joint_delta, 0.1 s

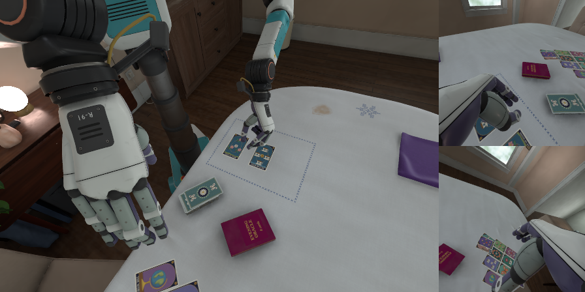R joints 92 18 -88 81 -123 77 -113, 633 14 414, 0 0 -100, 100 0 0, 93, tips 15 -10 122, 21 103 119, 4 105 123, -13 105 119, -28 101 98. L joints -5 62 -31 116 29 -38 93, 394 242 127, 8 -61 -79, -87 -43 24, 15, tips 15 -32 122, 24 -63 123, 7 -63 122, -9 -31 79, -18 -32 70. Torso joints 543. Camera 773 94 659, -60 8 -80, 27 96 -10

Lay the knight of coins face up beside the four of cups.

R500500500499500500499500 L542451495492532407532501t500500500i500500500m500500500r500500500l500500501
